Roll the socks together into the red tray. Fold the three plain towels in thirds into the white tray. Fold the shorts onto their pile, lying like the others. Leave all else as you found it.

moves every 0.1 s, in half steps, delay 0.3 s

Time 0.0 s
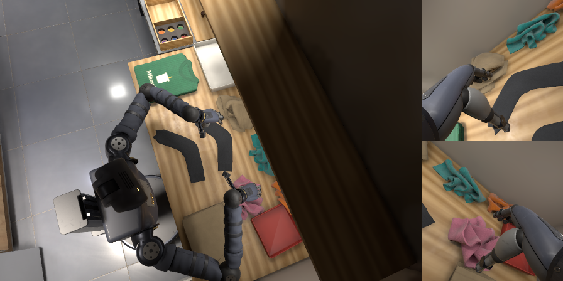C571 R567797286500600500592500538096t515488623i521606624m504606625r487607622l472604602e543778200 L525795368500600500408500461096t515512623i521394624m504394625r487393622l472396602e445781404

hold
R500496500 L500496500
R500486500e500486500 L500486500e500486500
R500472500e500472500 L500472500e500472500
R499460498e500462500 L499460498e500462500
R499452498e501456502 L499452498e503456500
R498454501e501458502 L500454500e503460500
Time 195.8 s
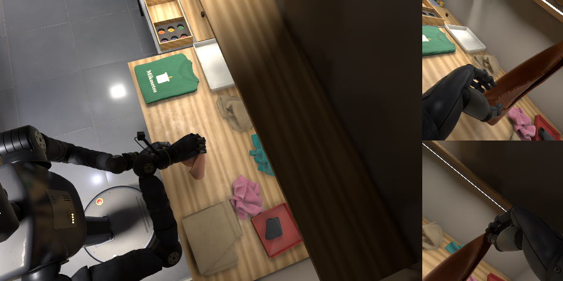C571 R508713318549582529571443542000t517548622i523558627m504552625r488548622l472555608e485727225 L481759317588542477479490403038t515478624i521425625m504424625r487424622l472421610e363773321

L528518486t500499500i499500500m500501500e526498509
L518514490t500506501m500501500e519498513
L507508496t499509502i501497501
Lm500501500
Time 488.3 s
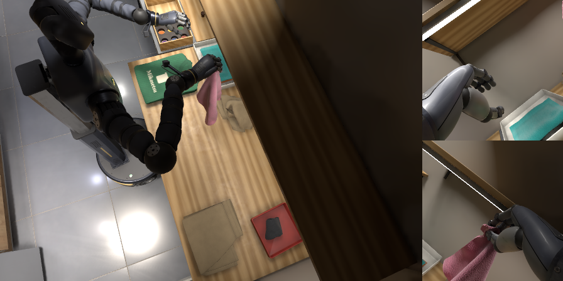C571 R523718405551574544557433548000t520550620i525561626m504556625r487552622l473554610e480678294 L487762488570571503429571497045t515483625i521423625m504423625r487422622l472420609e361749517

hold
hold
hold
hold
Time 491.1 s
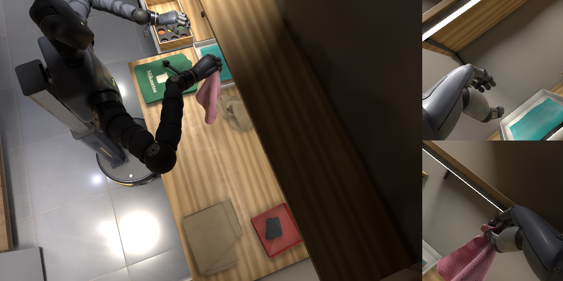C571 R523718405551574544557433548000t520550620i525561626m504556625r487552622l473554610e480678294 L487762489570571503429571497045t515483625i521423625m504423625r487422622l472420609e361749517

R491496502 B476499559
R491496502 L493496501 B472498567
B470498571
B469498572
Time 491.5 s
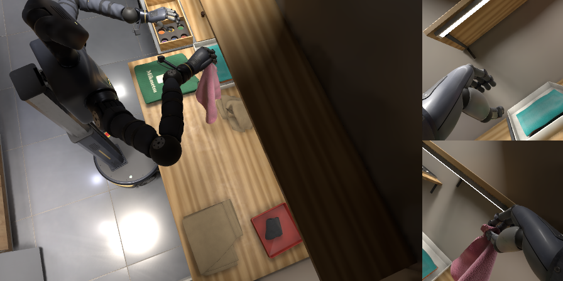C571 R517719414547574548553433553000t520550620i525561626m504556625r487552622l473554610e483678300 L474763494570571509429570491045t515483625i521423625m504423625r487422622l472420609e345749512

L499500498 B471498569
B473498564
B477499555
L503500500 B482499542
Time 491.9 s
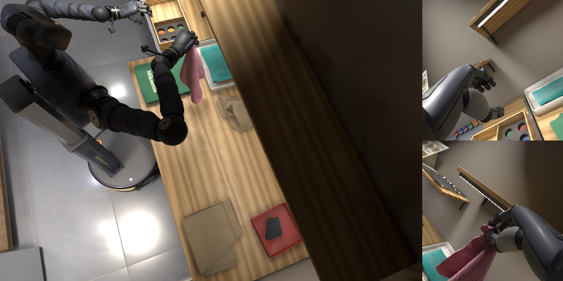C571 R493718436534574557539433564000t521550620i525561626m504555625r487552622l473554610e487678316 L433762504566571524434571475045t515483625i521423625m504423625r487422622l472420609e309748495

R506502500 L506500500 B488499528
L507500499 B494500513
R507502499t500527483 B493500502
L506502500 B484500499
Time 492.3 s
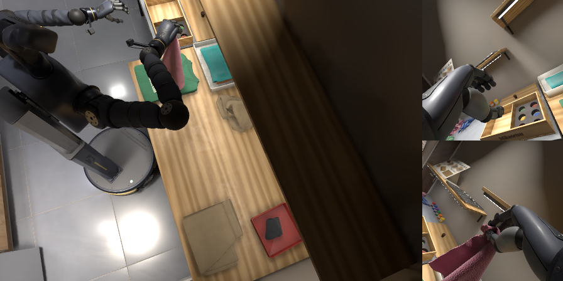C571 R475718448525574562528433569000t521550620i525561626m504555625r487552622l473554610e489678329 L405762505562571535438571465045t515483625i521423625m504423625r487422622l472420609e282748475

B471500499
Rr500499500 B458500500
Ri494473489 B448500500
B441500500
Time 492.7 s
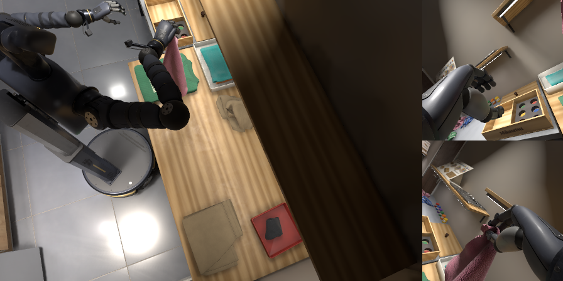C571 R474719446524575562528434569000t521550620i525561626m504555625r487552622l473554610e487678328 L403763503561571535438570464045t515483625i521423625m504423625r487422622l472420609e278749469

Ri495473488 B438500500
Rm501489495l500499500 B438500501
Rt502528482 B440500501
Ri498472488 B446500501
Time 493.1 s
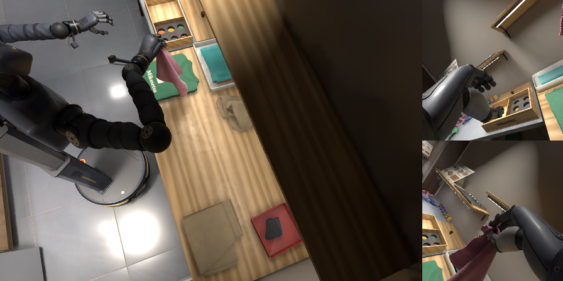C571 R459718425525574562528433569000t520550620i523561627m504555625r487551622l473554610e475678310 L389762482561571535439571465045t515483625i521423625m504423625r487422622l472420609e266749452

B455500500
B466500500
Rr500499500 B479500500
B491500499
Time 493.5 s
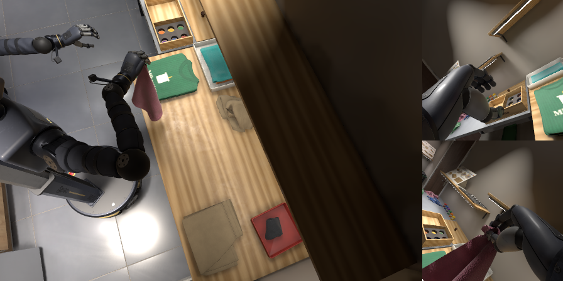C571 R445718404525574562527433569000t519550620i521562627m503555625r487551622l473553610e461678289 L374762461561571536439571465045t515483625i521423625m504423625r487422622l472420609e252749431

B497500492
B496500480
B493500465
R499496490 L499496493 B489500452
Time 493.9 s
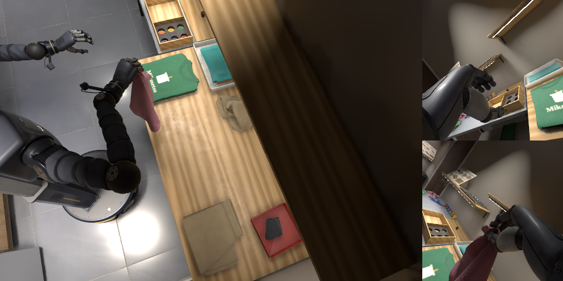C571 R441718398525574562528433569000t518550620i521562627m503555625r487550622l473553610e455678280 L371762455561571535439571465045t515483625i521423625m504423625r487422622l472420609e246749422

L501494492 B486500442
B484501434
R499500498m502489494 L502500499 B482501428
B482501425
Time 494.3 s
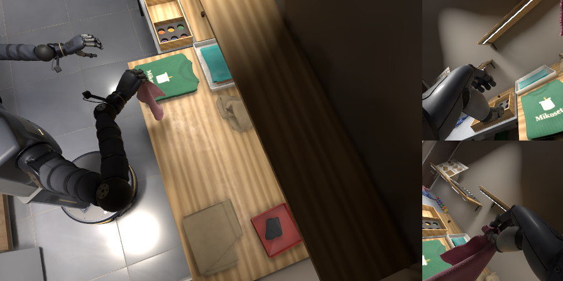C571 R448718382531574559535433566000t518550620i521562627m503555625r487550622l473553610e450678266 L384762447565571528435570472045t515483625i521423625m504423625r487422622l472420609e255749427

B482501424
R499498498500502500500 B482501426
B483501431
B485501438
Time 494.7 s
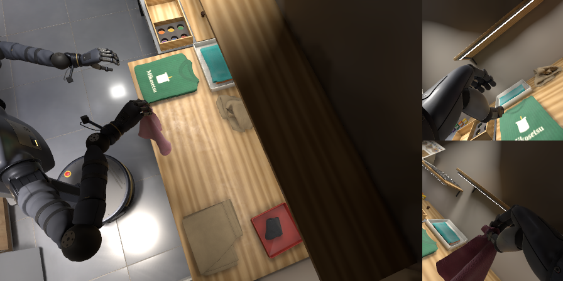C571 R455719349543574551548433557000t518550620i521562627m504555625r487550622l473553610e433679236 L407762426569571514430570486045t515483625i521423625m504423625r487422622l472420609e275749434

B488500448
B491500461
R501500504 L501500504 B494500474
L500502506 B496500487
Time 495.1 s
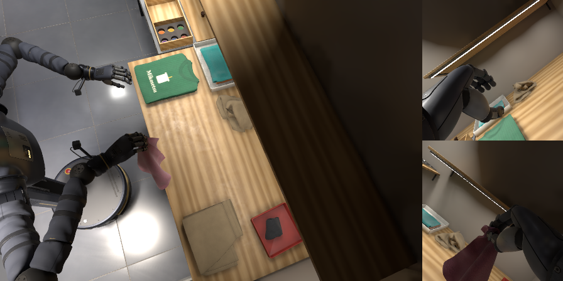C571 R455718317553574541559433545000t518550620i521562627m504555625r487550622l473553610e409678211 L423762402570571500429570500045t515483625i521423625m504423625r487422622l472420609e296749437

R500500506
hold
R500500503 L498500501
hold
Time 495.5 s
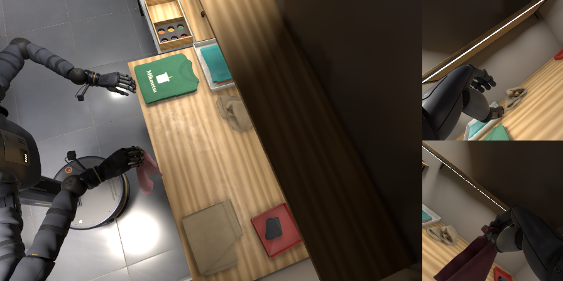C571 R453718307555574538562433541000t518550620i521562627m504555625r487550622l473553610e398678202 L427762394570571495429570505045t515483625i521423625m504423625r487422622l472420609e305749437

hold
hold
hold
hold
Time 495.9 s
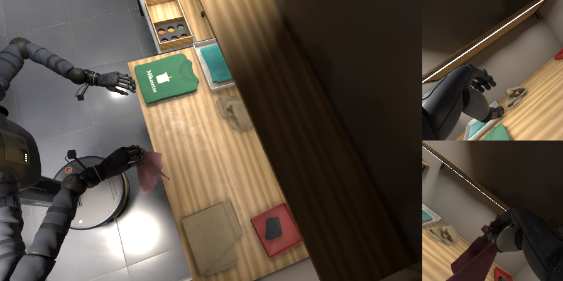C571 R453719308555574537562433541000t518550620i521562627m504555625r487550622l473553610e399678203 L427762395570571495429571505045t515483625i521423625m504423625r487422622l472420609e305749437

hold
hold
hold
hold
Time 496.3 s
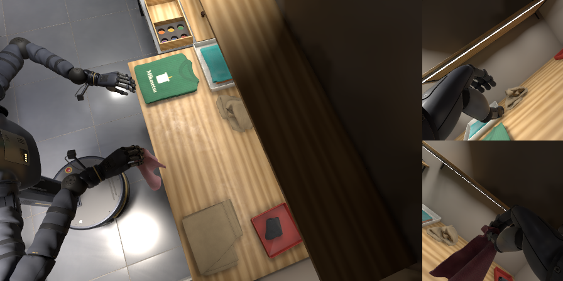C571 R453719308555574537562433541000t518550620i521562627m504555625r487550622l473553610e399678203 L427762395570571495429571505045t515483625i521423625m504423625r487422622l472420609e305749437

hold
hold
hold
hold
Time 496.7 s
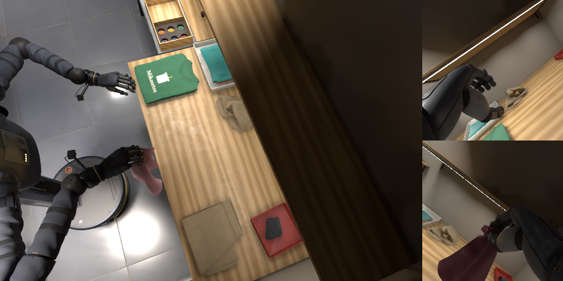C571 R453719308555574538562433541000t518550620i521562627m504555625r487550622l473553610e399678203 L427762395570571495429571505045t515483625i521423625m504423625r487422622l472420609e305749437

hold
hold
hold
hold
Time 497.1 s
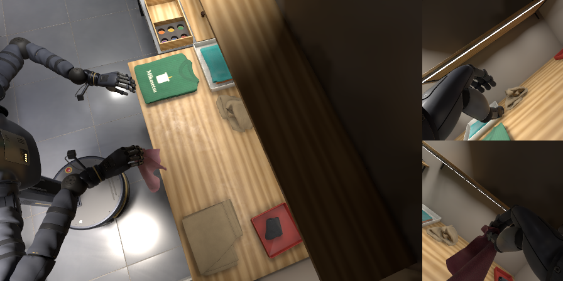C571 R453719308555574538562433541000t518550620i521562627m504555625r487550622l473553610e399678203 L427762395570571495429571505045t515483625i521423625m504423625r487422622l472420609e305749437

hold
hold
hold
hold
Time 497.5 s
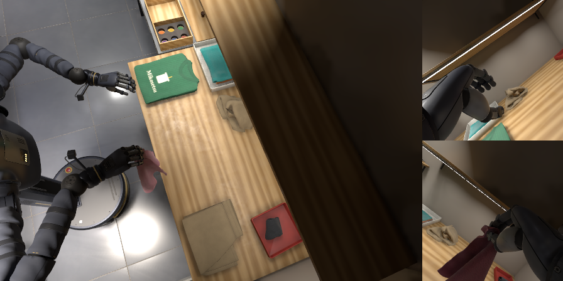C571 R453719308555574538562433541000t518550620i521562627m504555625r487550622l473553610e399678203 L427762395570571495429571505045t515483625i521423625m504423625r487422622l472420609e305749437

hold
hold
hold
hold
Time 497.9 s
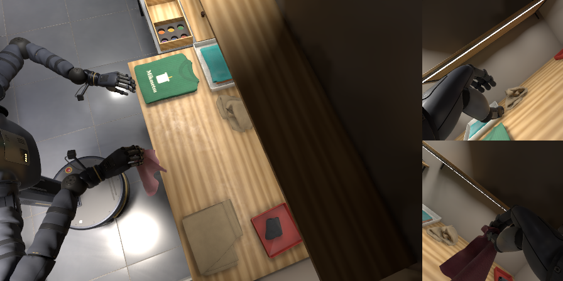C571 R453719308555574538562433541000t518550620i521562627m504555625r487550622l473553610e399678203 L427762395570571495429571505045t515483625i521423625m504423625r487422622l472420609e305749437

hold
hold
hold
hold
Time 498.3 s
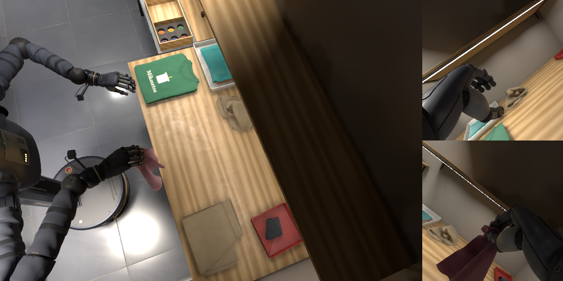C571 R453719308555574538562433541000t518550620i521562627m504555625r487550622l473553610e399678203 L427762395570571495429571505045t515483625i521423625m504423625r487422622l472420609e305749437

hold
hold
hold
hold
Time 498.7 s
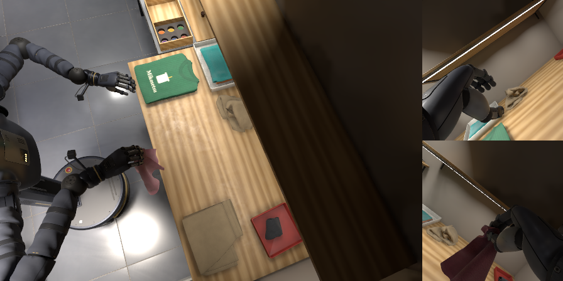C571 R453719308555574538562433541000t518550620i521562627m504555625r487550622l473553610e399678203 L427762395570571495429571505045t515483625i521423625m504423625r487422622l472420609e305749437

hold
hold
hold
hold
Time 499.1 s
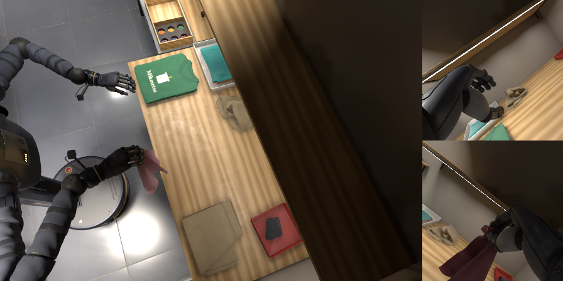C571 R453719308555574538562433541000t518550620i521562627m504555625r487550622l473553610e399678203 L427762395570571495429571505045t515483625i521423625m504423625r487422622l472420609e305749437

hold
hold
hold
hold
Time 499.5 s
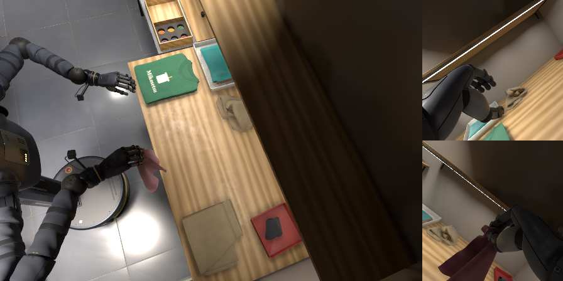C571 R453719308555574538562433541000t518550620i521562627m504555625r487550622l473553610e399678203 L427762395570571495429571505045t515483625i521423625m504423625r487422622l472420609e305749437

hold
hold
hold
hold
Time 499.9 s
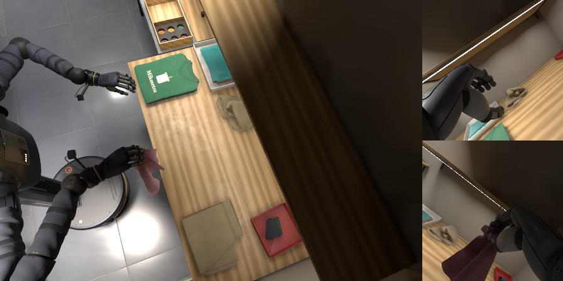C571 R453719308555574538562433541000t518550620i521562627m504555625r487550622l473553610e399678203 L427762395570571495429571505045t515483625i521423625m504423625r487422622l472420609e305749437

hold
L503500492496500501500
L508498479489502502500
L516498467481504503500
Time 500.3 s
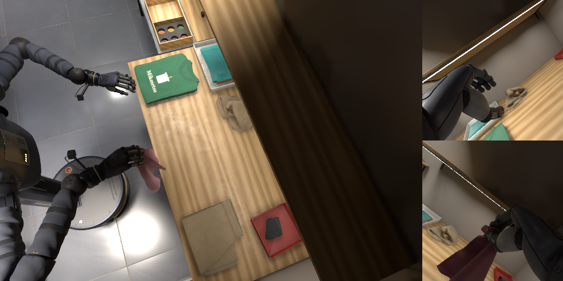C571 R453719308555574538562433541000t518550620i521562627m504555625r487550622l473553610e399678203 L427762395570571495429571505045t515483625i521423625m504423625r487422622l472420609e305749437

L520498459474504504500
L525498449470504505500
L526498445468504506500
L527498442466506506500
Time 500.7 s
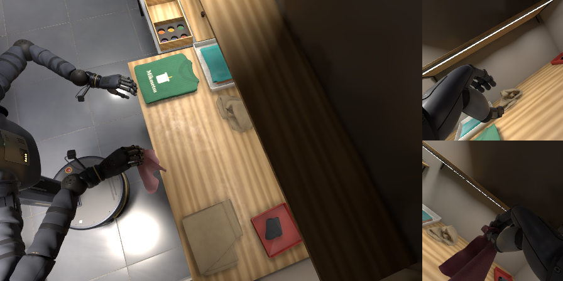C571 R453718308555574537562433541000t518550620i521562627m504555625r487550622l473553610e399678203 L429762389569571486428570499045t515483625i521423625m504423625r487422622l472420609e308751436

L527498442466506506500
L527498442466506506500
L527500442466504506500e542530472
L527500442466504506500e540530470
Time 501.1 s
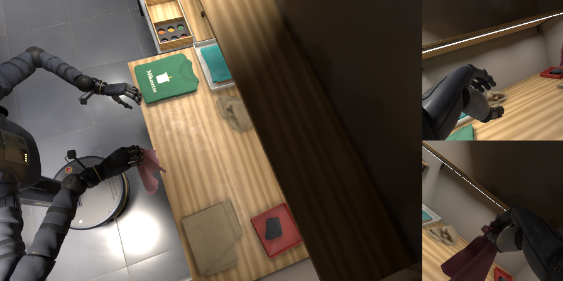C571 R453719308555574537562433541000t518550620i521562627m504555625r487550622l473553610e399678203 L435762377565568466425564485045t515483625i521423625m504423625r487422622l472420609e317758432

L527500442466506506500e538532464
L527500442466506506500
L527500442468504506500
L527502442468504506500
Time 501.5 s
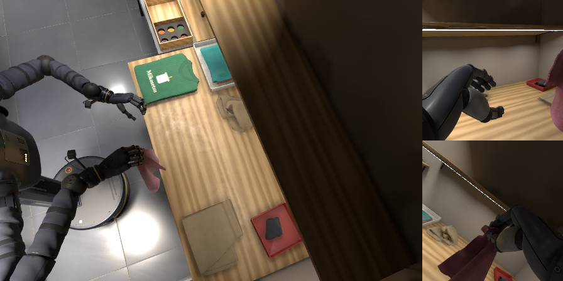C571 R453719308555574537562433541000t518550620i521562627m504555625r487550622l473553610e399678203 L440762365561561450422557473045t515483625i521423625m504423625r487422622l472420609e326764426

L527500442466506506500
L527502442466506506500
L527502442467504505500
L525502446468504506500
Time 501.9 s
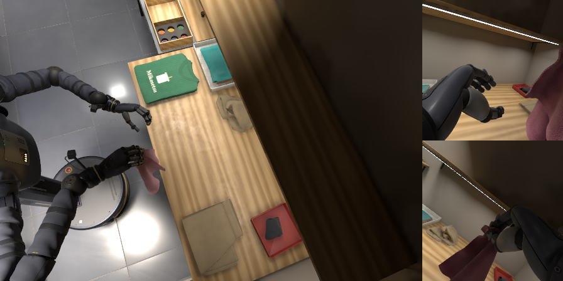C571 R453719308555574537562433541000t518550620i521562627m504555625r487550622l473553610e399678203 L446761352556549434418545464045t515483625i521423625m504423625r487422622l472420609e334772417

L522500452473504505500
L515500463479504503500
L510500475486502502500
L505500488493500501500
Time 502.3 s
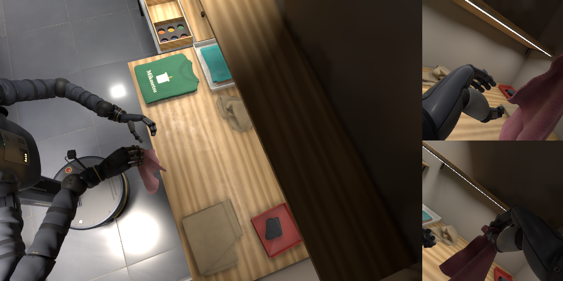C571 R453719308555574537562433541000t518550620i521562627m504555625r487550622l473553610e399678203 L452761338551531420415530457045t515483625i521423625m504423625r487422622l472420609e340779405

hold
hold
hold
hold
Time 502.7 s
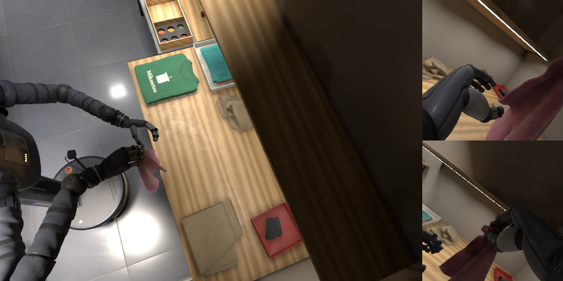C571 R453719308555574537562433541000t518550620i521562627m504555625r487550622l473553610e399678203 L454761333550524417414525456045t515483625i521423625m504423625r487422622l472420609e343782399

hold
hold
L500500503
hold
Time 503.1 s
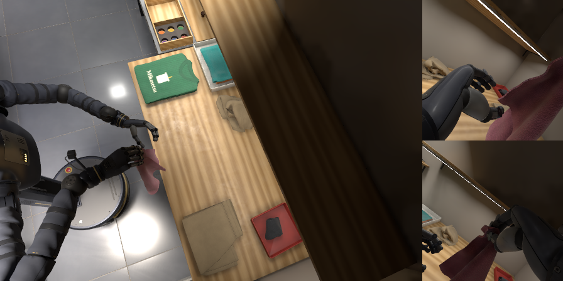C571 R453719308555574538562433541000t518550620i521562627m504555625r487550622l473553610e399678203 L454761333550524417414525456045t515483625i521423625m504423625r487422622l472420609e343782399

hold
hold
hold
hold
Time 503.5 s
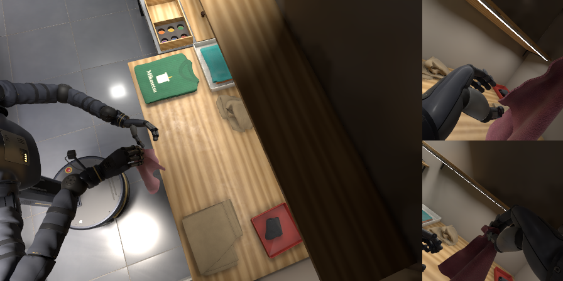C571 R453719308555574538562433541000t518550620i521562627m504555625r487550622l473553610e399678203 L454761333550524417414525456045t515483625i521423625m504423625r487422622l472420609e343782399

hold
hold
hold
hold
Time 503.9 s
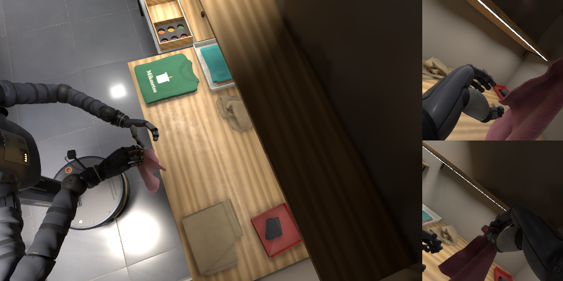C571 R453719308555574538562433541000t518550620i521562627m504555625r487550622l473553610e399678203 L454761333550524417414525456045t515483625i521423625m504423625r487422622l472420609e343782399

hold
hold
hold
hold
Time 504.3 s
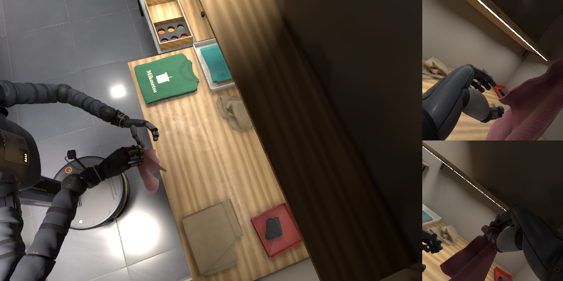C571 R453719308555574538562433541000t518550620i521562627m504555625r487550622l473553610e399678203 L454761333550524417414525456045t515483625i521423625m504423625r487422622l472420609e343782399

L503500495r500501500
L505500488t500499500r500502500l500502500
L510502478t500493499i500503500m500502500
L516504473t500496500m500503500r500503500l500503500e518502479
L519504467t500491499i500504500
L518504466t501481496i500510499m500506499r500504500l500503500
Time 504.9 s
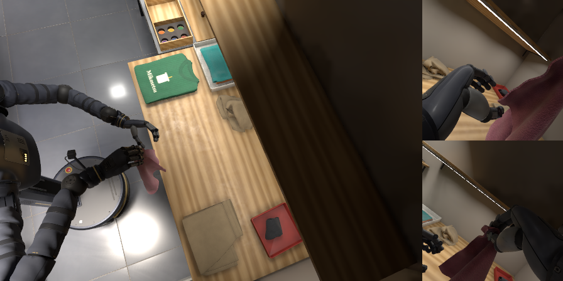C571 R453719308555574537562433541000t518550620i521562627m504555625r487550622l473553610e399678203 L455761332550524417414525456045t515483625i521423625m504423625r487423622l472421609e343782398

L516506467t500497500i500502500m500501500
L516504470t500494499i500505499m500504499l500502500
L511502477t499510502i500497501m500500501
L508502485
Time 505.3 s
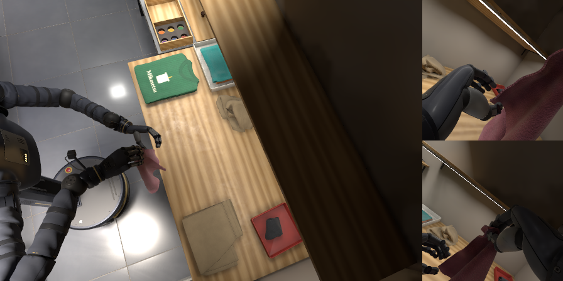C571 R453719308555574537562433541000t518550620i521562627m504555625r487550622l473553610e399678203 L459762325550524417414525456029t515472623i521429625m504427625r487426622l472424609e348783392

L505502493t500508501
Li500499500
hold
hold
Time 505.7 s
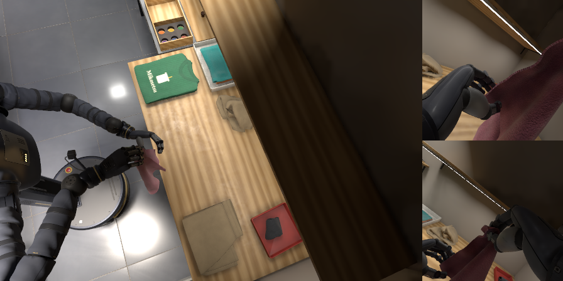C571 R453719308555574538562433541000t518550620i521562627m504555625r487550622l473553610e399678203 L462763320550524417414525456030t515474624i521430626m504429626r487428622l472426609e350783387

hold
Lt500497500i500502500m500502500r500503500l500503500
Lt501488498i500507499m500504499
Lt500496499i500503499m500502499
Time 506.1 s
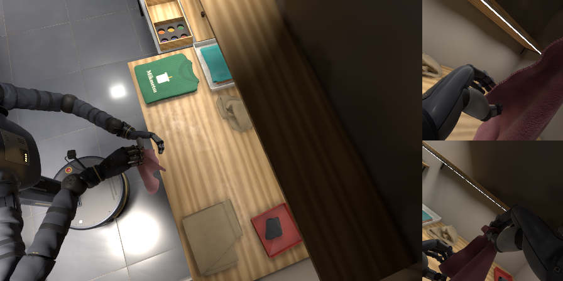C571 R453719308555574538562433541000t518550620i521562627m504555625r487550622l473553610e399678203 L462763320550524417414525456034t515478624i521429626m504428626r487428622l472426609e350783386

Lt500502500i501500500m500501500
Lt499502501i500500501r500502500l500503500
Lt501489498i500506499m500503499
Lt500499500i500501500m500501500
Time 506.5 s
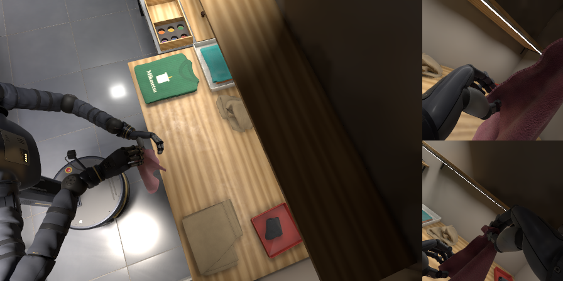C571 R453719308555574538562433541000t518550620i521562627m504555625r487550622l473553610e399678203 L462763320550524417414525456024t516471623i521433625m504431625r487431622l472429609e350783386

Lt501486496i499508498m500506499
Lt499503502i500500501m500501501r500502500l500502500
Lt500497500i500502500m500501500r500506500l500505500
Lt501486495i500508497m500504498r500507500l501506500
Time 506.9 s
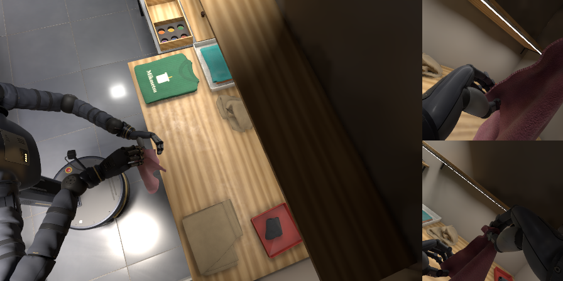C571 R453719308555574538562433541000t518550620i521562627m504555625r487550622l473553610e399678203 L462763320550524417414525456017t516467623i521436625m504433625r487432622l472431609e350783386

Lt500504501i500499500m500501500r500501500l501500500
Lt499506502i500497501m500499501r500503500l500503500
Lt500496499i500502500m500501500
Lt502478491i499512496m500506498r500503500l500504500
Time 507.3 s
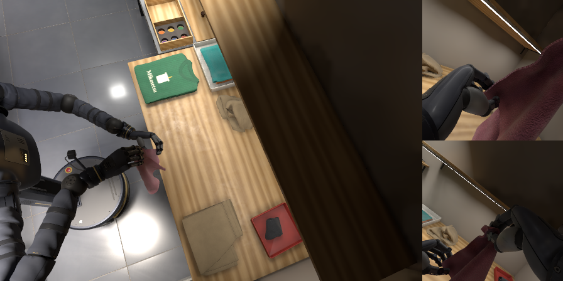C571 R453719308555574538562433541000t518550620i521562627m504555625r487550622l473553610e399678203 L462763320550524417414525456004t516458621i521442623m504437624r487438622l472436609e350783386

Lt500504501i500500501m500502500r500498500l500498500
Lt500503502i500499501r500502500l500501500
Lt502487495i500508497m500503499l500502500
Lt504468484i499517493m500508497r500504500l500504500
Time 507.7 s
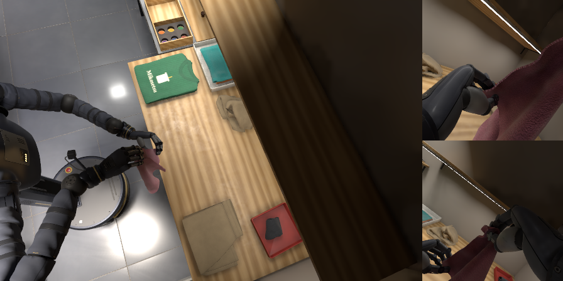C571 R453719308555574538562433541000t518550620i521562627m504555625r487550622l473553610e399678203 L462763320550524417414525456001t515457621i520442624m504440624r487440622l472439609e350783386

Lt504473486m500508497
Lt505472483i500518492m500507497r500502500l500502500
Lt505471482i500519492m500508497
Lt505471482i499520491l500501500
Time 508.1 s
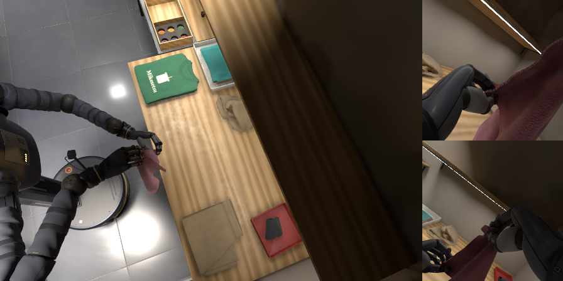C571 R453719308555574538562433541000t518550620i521562627m504555625r487550622l473553610e399678203 L462763320550524417414525456000t515456621i520442624m504442623r487442622l472440609e350783386

Lm501508497r500501500l500501500
Lt505471482i499521491r500502500l500502500
hold
hold
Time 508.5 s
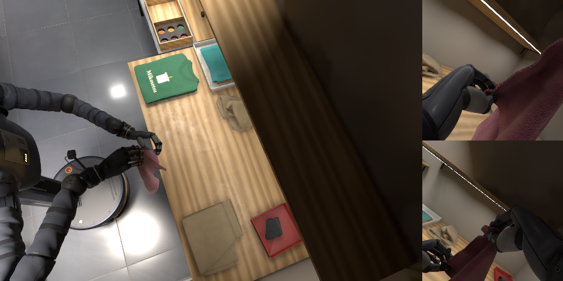C571 R453719308555574538562433541000t518550620i521562627m504555625r487550622l473553610e399678203 L462763320550524417414525456000t516454621i521442624m504443623r487445622l472443609e350783386

Lt505470482m500508497
hold
Re505510496 Lm501509496
Re512532489 Lt505470481i499522490r500501500l500501500
Re517548486
Re518552487
Re518550490
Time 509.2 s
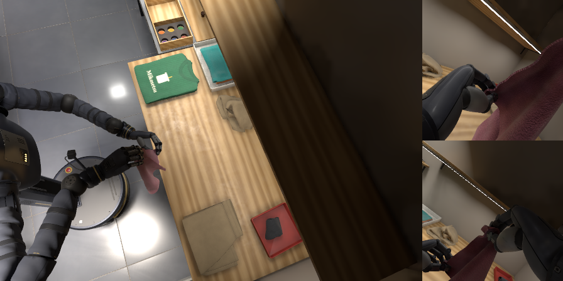C571 R453718308555574537562433541000t518550620i521562627m504555625r487550622l473553610e399679202 L462763320550524417414525456000t515453621i521442625m504443624r487446622l472444609e350783386

Re516546491
Re515544492
Re513544494
Re511538498
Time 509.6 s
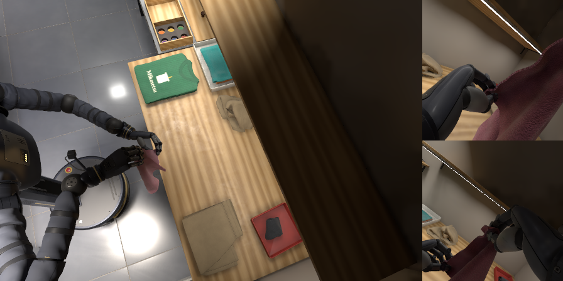C571 R453719308555575537562433541000t518550620i521562627m504555625r487550622l473553610e403689200 L462763320550524417414525456000t516453621i522442625m504443624r487447622l472445609e350783386

Re511540498
Re511538501
Re508530501
hold
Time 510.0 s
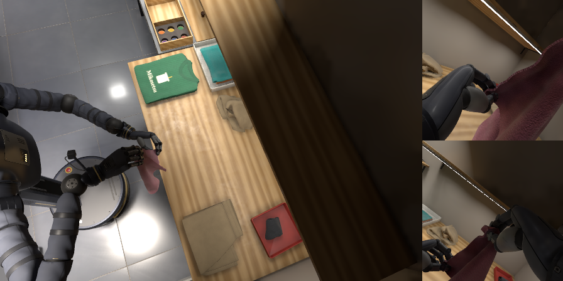C571 R453718308555574537562433541000t518550620i521562627m504555625r487550622l473553610e406698199 L462763320550524417414525456000t516453621i522442625m504443624r487447622l472445609e350783386

hold
hold
hold
hold
